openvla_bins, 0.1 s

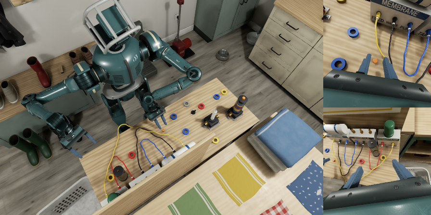R -378 209 1032, 53 71 47, -60 70 -40, 84. L 5 113 1305, 41 82 41, -79 54 -30, 35. Base. Camera 1264, -1 -50 -87

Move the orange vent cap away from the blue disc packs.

128 128 128 128 128 128 195 128 127 126 128 128 128 81 128 128 128
